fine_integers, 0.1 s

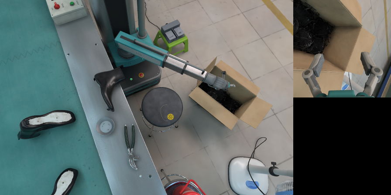R 652 603 453, 18 69 -70, 39 60 69, 61. Camera 864 -187 1745, -29 13 -95, 40 92 0
65186,60338,45346,6894,28084,12137,6104

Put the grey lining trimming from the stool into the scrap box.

65575,57986,46822,8530,27325,13749,2207
